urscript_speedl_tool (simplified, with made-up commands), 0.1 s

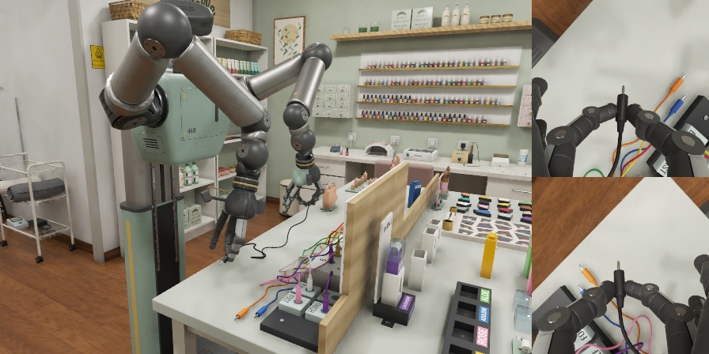R -78 362 785, -21 94 -27, -36 19 92, 5, tips 0 -13 145, 23 79 144, 0 10 146, -23 80 144. L 149 361 1193, 14 94 32, 98 -18 8, 6, tips 0 14 145, 23 -78 145, 0 -10 146, -23 -85 142. Base. Camera 1323, 0 23 97, 100 -1 0

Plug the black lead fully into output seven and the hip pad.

right: speedl(in_tool([-0.096, -0.091, -0.073, -0.11, -0.66, 0.06]), a=5)
right: rq_move(255)
right: set_thumb([0.000, 0.000, 0.000])
right: set_index([0.000, 0.000, 0.000])
right: set_middle([0.000, 0.000, 0.000])
right: set_ring([0.000, -0.010, 0.007])
left: speedl(in_tool([-0.129, 0.033, -0.093, 0.16, -0.67, -0.03]), a=5)
left: rq_move(254)
left: set_thumb([0.000, 0.000, 0.000])
left: set_index([0.000, 0.000, 0.000])
left: set_middle([0.000, 0.000, 0.000])
left: set_ring([0.000, 0.000, 0.000])
set_base([0.000, 0.000, 0.00])
